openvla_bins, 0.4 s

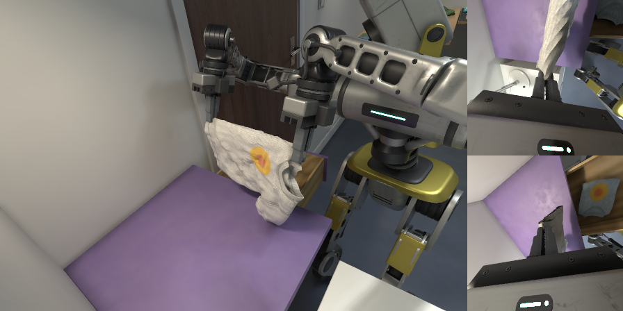R -63 -108 724, -11 92 38, 75 -17 64, 3. L 135 1 521, -11 91 39, 75 -18 64, 4. Base. Camera 719, -15 -80 -58

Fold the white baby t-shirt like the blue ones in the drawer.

131 103 119 120 124 136 0 132 104 118 122 124 136 0 128 128 128
